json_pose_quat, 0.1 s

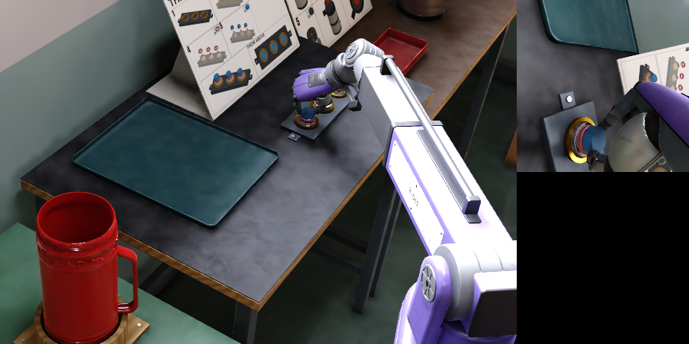R 429 -662 48, 0 -42 -91, 97 21 -9, 8, tips 13 26 121, 15 66 123, 7 32 71, -8 29 64, -17 31 57. Base. Camera 246 951 1200, 13 -76 -64, -96 -25 10
{"arm": {"position": [0.429, -0.662, 0.048], "rotation": [0.136, 0.605, 0.766, -0.169], "gripper": 0.008, "thumb": [0.013, 0.026, 0.121], "index": [0.015, 0.066, 0.123], "middle": [0.007, 0.032, 0.071], "ring": [-0.008, 0.029, 0.064], "little": [-0.017, 0.031, 0.057]}, "base": [0.000, 0.000, 0.000]}

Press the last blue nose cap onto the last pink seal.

{"arm": {"position": [0.428, -0.662, 0.038], "rotation": [0.134, 0.605, 0.767, -0.167], "gripper": 0.000, "thumb": [0.020, 0.061, 0.106], "index": [0.022, 0.031, 0.109], "middle": [0.007, 0.032, 0.070], "ring": [-0.009, 0.029, 0.063], "little": [-0.016, 0.031, 0.057]}}
